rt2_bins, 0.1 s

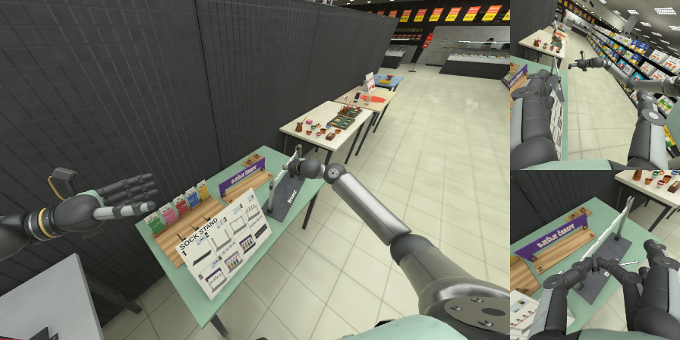R 738 -351 367, 81 -10 -59, -9 -100 4, 0, tips 0 -10 144, 23 78 145, 0 8 146, -23 78 145. L 455 157 597, 29 -95 -7, -88 -30 38, 126, tips 0 76 145, 23 -74 147, 0 -74 147, -23 -74 147. Base. Head -14 40. Camera 138 -20 892, 75 -18 -64, -24 -97 0

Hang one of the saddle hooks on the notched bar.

0 134 130 124 127 126 112 255 128 128 128 128 128 128 128 128 128 128 128 128 128 128 128 128 128 128 0 128 128 128 128 128 128 128 128 128 128 128 128 128 128 128 128 128
